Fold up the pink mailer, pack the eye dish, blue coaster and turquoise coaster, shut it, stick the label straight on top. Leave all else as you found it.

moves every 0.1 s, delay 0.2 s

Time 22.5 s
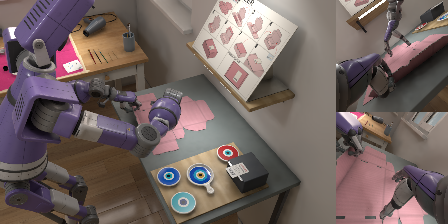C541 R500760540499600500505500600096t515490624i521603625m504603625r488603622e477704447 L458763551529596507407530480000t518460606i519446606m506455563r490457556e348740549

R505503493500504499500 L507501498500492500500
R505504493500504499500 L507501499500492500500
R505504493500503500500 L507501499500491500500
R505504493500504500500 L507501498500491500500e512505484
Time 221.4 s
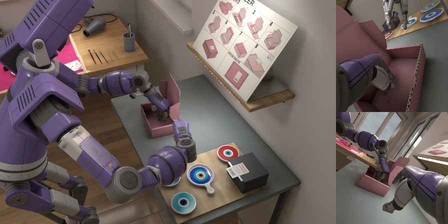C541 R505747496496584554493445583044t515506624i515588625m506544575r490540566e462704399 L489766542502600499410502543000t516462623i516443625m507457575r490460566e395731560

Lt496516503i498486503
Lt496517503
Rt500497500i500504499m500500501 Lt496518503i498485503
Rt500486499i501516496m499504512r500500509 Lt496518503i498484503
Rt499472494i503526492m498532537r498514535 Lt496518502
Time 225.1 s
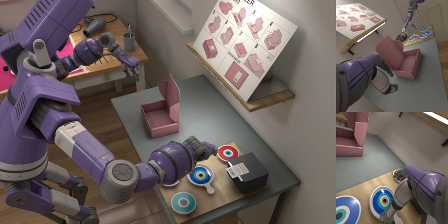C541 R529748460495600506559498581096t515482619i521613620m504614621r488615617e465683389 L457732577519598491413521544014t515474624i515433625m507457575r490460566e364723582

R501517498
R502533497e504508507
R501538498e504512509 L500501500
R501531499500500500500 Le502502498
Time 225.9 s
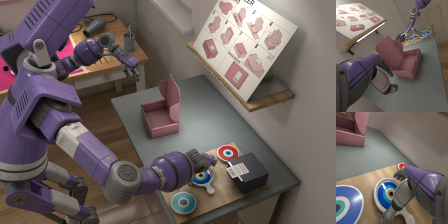C541 R529765459494600506559499581096t515480619i521614620m504614621r488615617e466689393 L457733577519598490413521544014t515474624i515433625m507457575r490460566e364724581

hold
hold
Rt500506503i500495503m500495503r500494503
Rt500511506i500489506m500490505r500489505
Rt500512505i500488505m500489504r500488504
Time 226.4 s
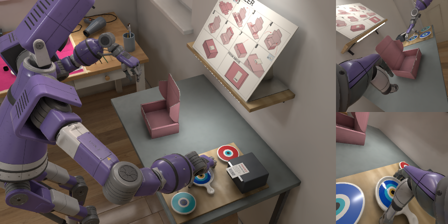C541 R529766459495600506559499581096t515480619i521614620m504614621r488615617e466690393 L457733577519598490413521544014t515474624i515433625m507457575r490460566e364724581

Rt500510503i500495502m500487503r500490502
Rt500503501m500500499r500498500
Rt500508502i499495502m500501500
Rt500513503i499492503m500499500r500501500
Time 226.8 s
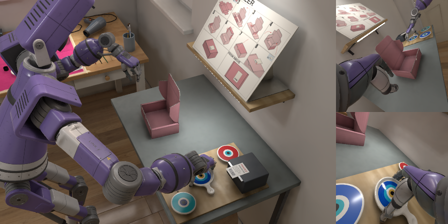C541 R529765459495600506559498581096t515486622i521607623m504608624r488603621e466690393 L457733577519598490413521544014t515474624i515433625m507457575r490460566e364724581

Rr500499501
Rt500512503i500490503m500496501r500496501
Rt500516504i500486504m500492502r500497501
R500501500m500493502
R500497499
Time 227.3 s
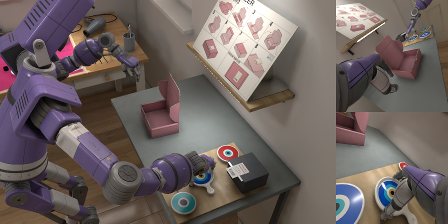C541 R529765459495600506559498581096t515487623i521608623m504608624r487603622e466689393 L457733577519598490413521544014t515474624i515433625m507457575r490460566e364724581

R500491499
R500483500
R500483501
R500489500i499489503m500496501
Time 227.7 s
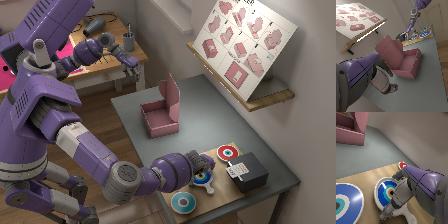C541 R529763459494600506559499581096t515487623i522606624m504606625r487603622e466688392 L457733577519598490413521544014t515474624i515433625m507457575r490460566e364724581

hold
hold
hold
R496485502
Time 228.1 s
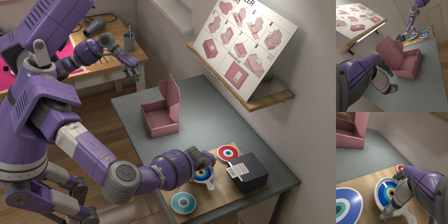C541 R529759459495600506559499581096t515487623i521606624m504607625r487603622e465687391 L457733577519598490413521544014t515474624i515433625m507457575r490460566e364724581

R492470505
R484464511500499500500
R475472516499497501500
R467482523500495500500
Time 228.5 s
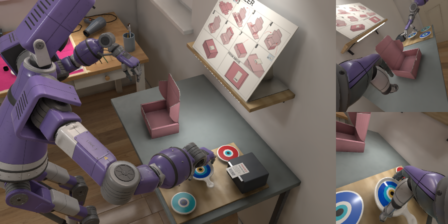C541 R527752460495600506559499581096t515487623i521606624m504607625r487603622e464683389 L457733577519598490413521544014t515474624i515433625m507457575r490460566e364724581

R462491528500494500500
R459498530500494500500
R458498531500494501500e503500503
R458498531500494501500
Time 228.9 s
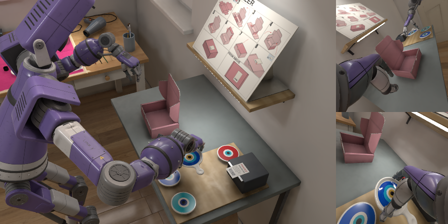C541 R513745470495600505554499584096t515487623i521606624m504607625r487603622e463682387 L457733577519598490413521544014t515474624i515433625m507457575r490460566e364724581

R460497530500494500500
R459498532501493500500
R461498534501493501500
R465499539500493501500
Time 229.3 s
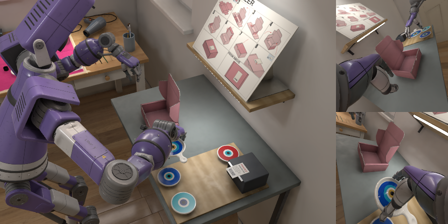C541 R496745482494600504546499589096t515487623i521606624m504607625r487603622e465684390 L457733577519598490413521544014t515474624i515433625m507457575r490460566e364724581

R472499542500494500500
R477500546500494500500
R481500548500494500500e519517543
R484501549500494500500e518514546
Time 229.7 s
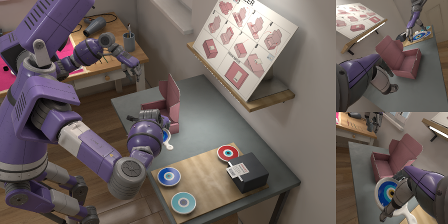C541 R483744499493600504538499592096t515487623i521606624m504607625r487603622e472691402 L457733577519598491413521544014t515474624i515433625m507457575r490460566e364724581

R485501550500493500500
R485501549500494500500
R485501549501494500500t499518504m500497500r501498500
R489501547501494499500
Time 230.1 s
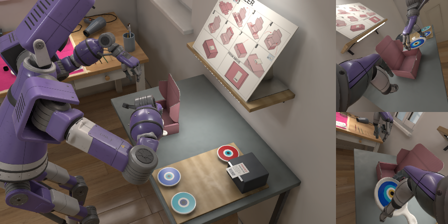C541 R477745519492600503529500596096t515487623i521606624m504607625r487603622e478697422 L457733577519598491413521544014t515474624i515433625m507457575r490460566e364724581

R495503544501493499500
R507505533500494500500
R517506523500496500500
R524506514501497499500e502495514
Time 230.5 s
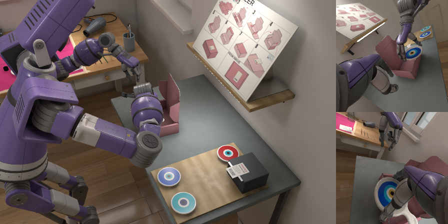C541 R473746537492600503521499598096t514487623i521606624m504607625r488603622e479700439 L457733577519598491413521544014t515474624i515433625m507457575r490460566e364724581

R524506510501497499500e502495510
R516504505t501518504i499489503r501497501
hold
hold
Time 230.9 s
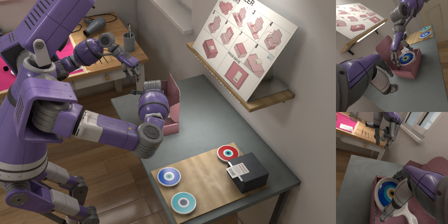C541 R482749543493600502516499599096t514487623i521606624m504607625r488603622e480698444 L457733577519598491413521544014t515474624i515433625m507457575r490460566e364724581

hold
hold
R504510500
R507520499
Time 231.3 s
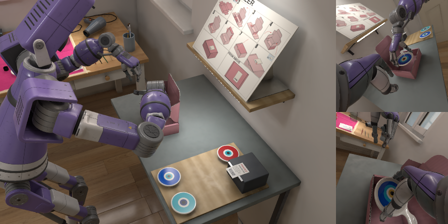C541 R483749543493600503516499599096t515487623i521607624m504607625r488603622e480699444 L457733577519598490413521544014t515474624i515433625m507457575r490460566e364724581

R505526498
R502525499
R501526499
R501524499
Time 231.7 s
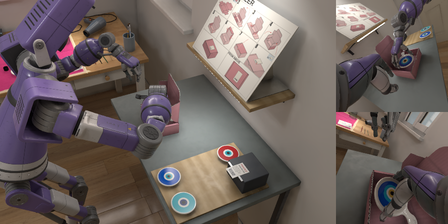C541 R484757543493600502516499599096t515487623i521607624m504607625r488603622e478702444 L457733577519598490413521544014t515474624i515433625m507457575r490460566e364724581

R500518499
R500513499
R500507499
hold
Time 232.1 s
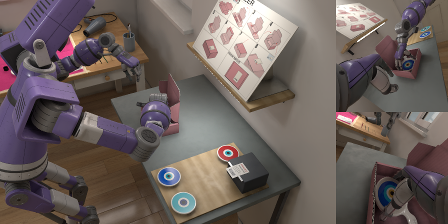C541 R485766542493600503516499599096t515487623i521607624m504607625r488603622e476706444 L457733577519598490413521544014t515474624i515433625m507457575r490460566e364724581

hold
Rt500513503i499492502m500497500r500498500
Rt500504501i500497501m500499500r500499500
Rt500499500i500501500m500501500r500501500
R500501500t500499499i500501499m500501499
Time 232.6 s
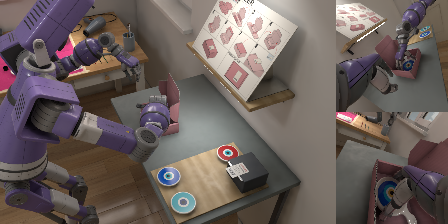C541 R485767542493600503516498599096t515487623i521607624m504607624r488603622e476706444 L457733577519598490413521544014t515474624i515433625m507457575r490460566e364724581

Rt500498499i500502499m500502499r500502500
Ri500502498m500503498r500503500
Rt500498499m500503499
Rt500498499i500501499r500502499
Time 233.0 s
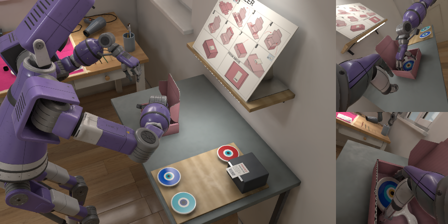C541 R485767542493600503516498599096t515484621i521609622m504609623r488605622e476706444 L457733577519598490413521544014t515474624i515433625m507457575r490460566e364724581

Rr500505497
hold
R500498500
R500492500
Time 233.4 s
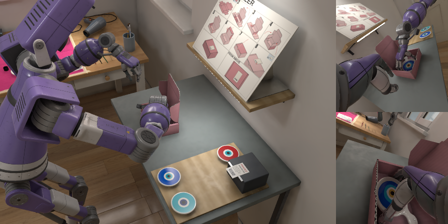C541 R485767542493600503516499599096t515483621i521610621m504611622r488610619e476706444 L457733577519598490413521544014t515474624i515433625m507457575r490460566e364724581

R500483500
R500471500e508485497
R499463499
R493461495
